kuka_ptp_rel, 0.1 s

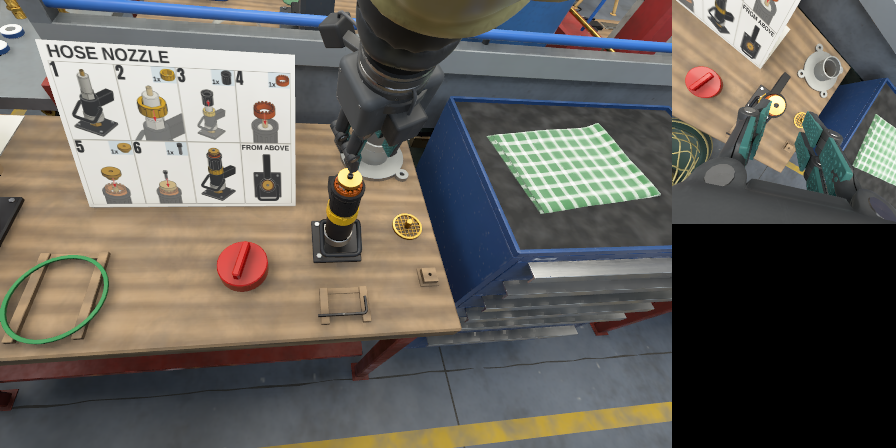R joints 168 0 -21 110 7 -38 142, 690 -431 311, 34 -13 -93, 19 -96 20, 44. Torso joints 553. Camera 402 -284 599, 50 -22 -84, -24 -96 11

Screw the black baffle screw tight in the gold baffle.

END
